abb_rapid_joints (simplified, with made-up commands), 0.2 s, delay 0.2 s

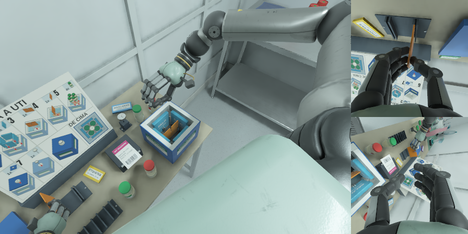R joints 96 67 -108 107 -41 47 56, 467 -169 344, -15 83 -53, 9 55 83, 20, tips 0 -19 145, 23 18 147, 0 18 147, -23 18 147. L joints 8 64 -81 129 58 -54 -41, 400 282 111, 71 10 -69, -22 97 -9, 0, tips 0 9 145, 23 -8 146, 0 -8 147, -23 -8 147. Torso joints 920. Base. Camera 115 -38 786, 48 -30 -82, -53 -85 0
T_ROB_R: MoveAbsJ [96.0,67.0,-108.0,106.7,-40.6,46.7,55.7], v10, fine, tool0;
T_ROB_R: g_MoveTo 19.9;
T_ROB_R: Set_thumb [0.0,-19.3,145.0];
T_ROB_R: Set_index [23.0,18.0,146.8];
T_ROB_R: Set_middle [0.0,18.3,146.9];
T_ROB_R: Set_ring [-23.0,17.9,146.7];
T_ROB_L: MoveAbsJ [8.4,63.6,-80.8,128.9,57.7,-54.4,-41.0], v10, fine, tool0;
T_ROB_L: g_MoveTo 0.0;
T_ROB_L: Set_thumb [0.0,8.6,145.1];
T_ROB_L: Set_index [23.0,-7.9,146.5];
T_ROB_L: Set_middle [0.0,-8.1,146.6];
T_ROB_L: Set_ring [-23.0,-8.4,146.7];
Set_torso [920.4];
Set_base [0.0,0.0,0.0];

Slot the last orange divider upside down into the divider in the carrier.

T_ROB_R: MoveAbsJ [96.0,67.0,-108.0,106.7,-40.6,46.8,55.7], v10, fine, tool0;
T_ROB_R: g_MoveTo 20.0;
T_ROB_R: Set_thumb [0.0,-19.4,144.9];
T_ROB_R: Set_index [23.0,18.5,146.7];
T_ROB_R: Set_middle [0.0,18.4,146.9];
T_ROB_R: Set_ring [-23.0,17.7,146.6];
T_ROB_L: MoveAbsJ [8.5,62.6,-78.5,135.6,61.0,-49.5,-38.3], v300, fine, tool0;
T_ROB_L: Set_thumb [0.0,-12.6,133.5];
T_ROB_L: Set_index [23.0,2.1,141.8];
T_ROB_L: Set_middle [0.0,1.9,141.9];
T_ROB_L: Set_ring [-23.0,1.6,142.0];
